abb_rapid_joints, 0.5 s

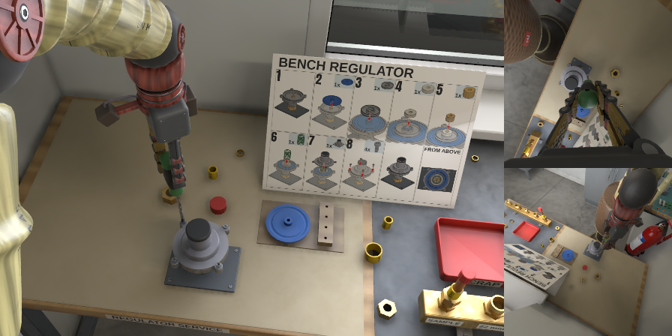R joints 2 -3 32 106 1 45 58, 487 -17 260, 0 1 -100, 88 48 1, 30. Torso joints 253. Camera -37 -179 950, 61 4 -79, 7 -100 1
MoveAbsJ [2.4,-3.1,31.7,106.4,0.6,44.6,58.5], vmax, fine, tool0;
g_MoveTo 30.3;
Set_torso [253.3];

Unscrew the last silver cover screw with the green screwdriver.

MoveAbsJ [2.4,-3.2,32.0,106.5,0.5,44.0,-12.0], vmax, fine, tool0;
g_MoveTo 21.0;
